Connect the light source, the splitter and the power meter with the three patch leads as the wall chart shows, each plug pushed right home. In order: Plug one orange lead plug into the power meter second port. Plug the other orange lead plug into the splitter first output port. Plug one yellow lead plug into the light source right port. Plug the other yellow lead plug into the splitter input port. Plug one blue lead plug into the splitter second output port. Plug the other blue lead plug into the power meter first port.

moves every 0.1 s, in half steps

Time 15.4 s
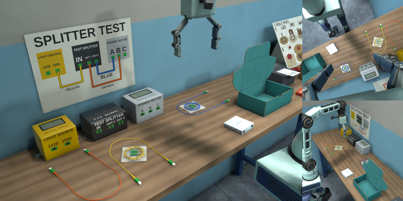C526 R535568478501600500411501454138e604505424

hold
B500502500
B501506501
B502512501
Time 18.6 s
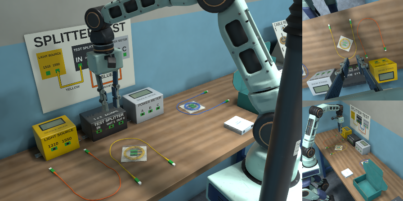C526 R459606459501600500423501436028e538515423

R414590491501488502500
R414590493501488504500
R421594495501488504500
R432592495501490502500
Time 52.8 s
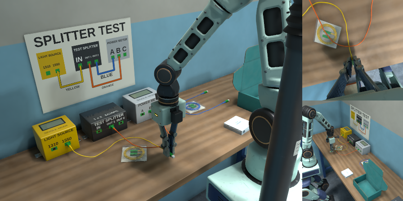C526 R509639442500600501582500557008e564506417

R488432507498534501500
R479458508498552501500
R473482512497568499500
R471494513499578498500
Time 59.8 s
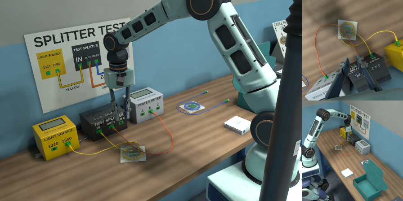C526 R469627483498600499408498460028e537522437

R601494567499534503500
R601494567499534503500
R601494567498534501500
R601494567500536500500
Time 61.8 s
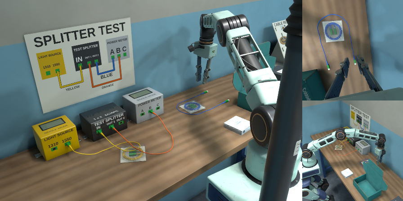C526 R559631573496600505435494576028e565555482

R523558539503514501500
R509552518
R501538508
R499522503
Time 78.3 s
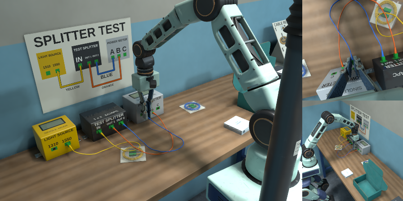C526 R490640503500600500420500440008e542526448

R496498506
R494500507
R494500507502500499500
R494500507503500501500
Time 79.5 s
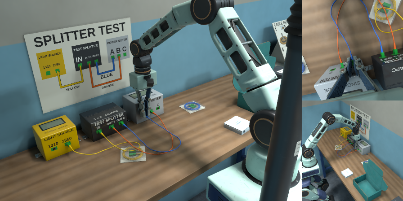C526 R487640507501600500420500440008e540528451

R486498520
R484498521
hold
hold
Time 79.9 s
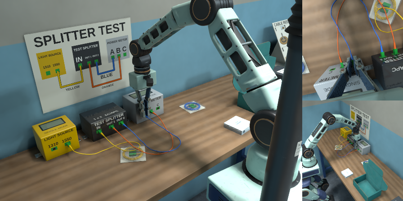C526 R487640507501600499420500440008e539529451

hold
R495498508506500504500
R500500500503500501500
R501500497
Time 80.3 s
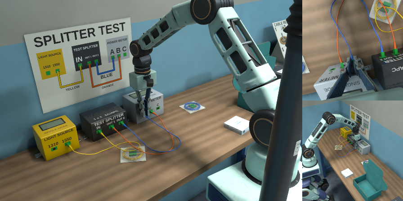C526 R487640507500600500420501440008e540528450

hold
hold
R502500499
hold
R504500499
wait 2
R500500500500500500500
hold
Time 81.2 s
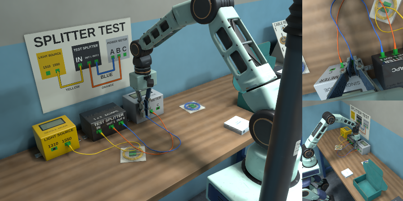C526 R487640507500600501420500440008e540528450

hold
hold
R500500500500500500520
hold
hold
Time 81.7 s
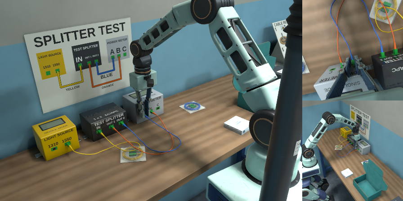C526 R487640507500600501420500440022e540528450

hold
hold
hold
R503492497
R510476488
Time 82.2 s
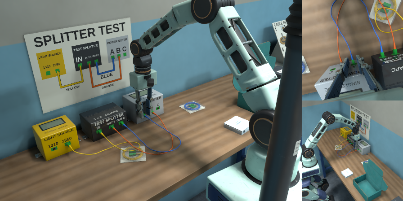C526 R488639506500600501420500440028e540527450

R521454475
R530432461
R539422449
R547422438497500499500
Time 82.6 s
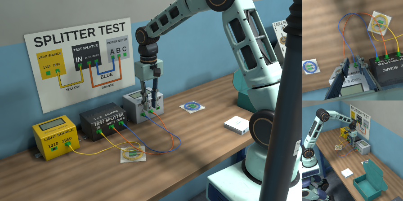C526 R495625497499600501420500440028e548518440

R549430435
R543442444
R533458456
R521474471
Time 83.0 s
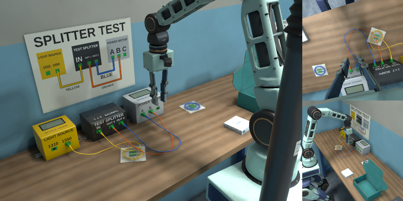C526 R503613486500600501420500440028e558510427

R512484481
hold
hold
hold
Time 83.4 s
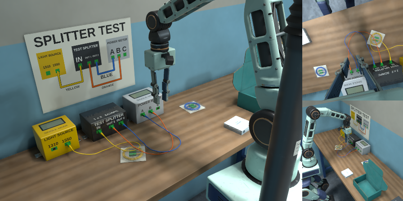C526 R504612484500600500420500440028e559509424

R500500500
hold
hold
R498500501
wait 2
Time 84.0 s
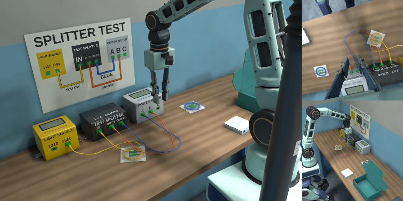C526 R504612485500600500420500440028e559509424

hold
hold
hold
hold
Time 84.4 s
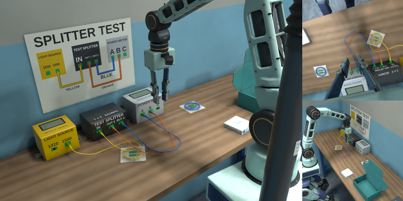C526 R504612485500600500420500440028e559509424

hold
hold
hold
hold
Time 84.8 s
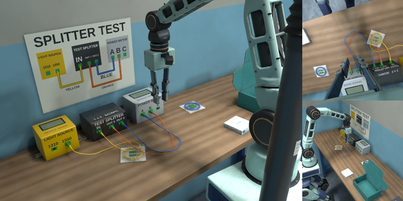C526 R504612485500600500420500440028e559509424

done
